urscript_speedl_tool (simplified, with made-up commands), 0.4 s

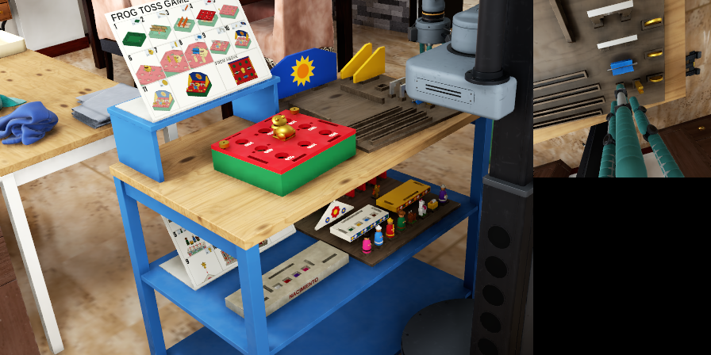R 446 727 1936, -1 100 0, 40 0 92, 30. Base. Camera 816, -4 46 89, 100 8 0

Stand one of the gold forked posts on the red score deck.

speedl(in_tool([0.000, -0.003, 0.023, 0.01, -0.01, 0.01]), a=5)
rq_move(195)
set_base([0.000, 0.000, 0.000])
